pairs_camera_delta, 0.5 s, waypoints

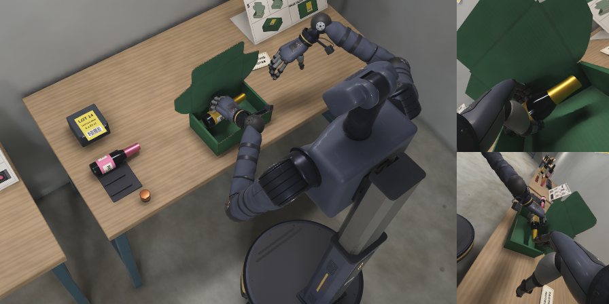R 224 -301 1966, -6 53 85, -90 34 -27, 96, tips 15 -12 123, 21 106 124, 4 106 126, -12 106 122, -28 104 102. L -22 -160 2008, -34 15 93, 56 83 7, 48, tips 15 -13 124, 20 -76 125, 4 -76 126, -13 -76 122, -27 -72 109. Base. Camera 2502, 4 -52 -86

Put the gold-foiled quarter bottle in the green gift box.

R: position x=+0 y=+0 z=+0 thumb thumb_x=+0 thumb_y=+0 thumb_z=+0 index index_x=+0 index_y=+0 index_z=+0 ring ring_x=+0 ring_y=+0 ring_z=+0 little little_x=+0 little_y=+0 little_z=+0 | L: position x=-11 y=+14 z=+45 rotation rx=+0.1 ry=+0.2 rz=+0.1 grip=-14 thumb thumb_x=-1 thumb_y=-38 thumb_z=-11 index index_x=+0 index_y=+20 index_z=-5 middle middle_x=+1 middle_y=+13 middle_z=-3 ring ring_x=+0 ring_y=+4 ring_z=+0 little little_x=+0 little_y=+2 little_z=+0 | base forward=+0 left=+0 turn_left=+0.0
